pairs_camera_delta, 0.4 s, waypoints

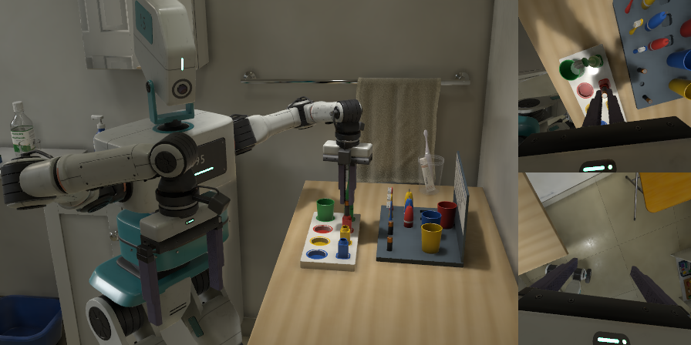R -123 215 1056, 4 94 35, -67 28 -69, 128. L 250 77 1761, 4 94 35, 93 9 -35, 13. Base. Camera 816, -4 -94 -35

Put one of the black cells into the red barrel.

L: position x=+0 y=+10 z=+4 grip=-5 | base forward=+0 left=+0 turn_left=+0.0
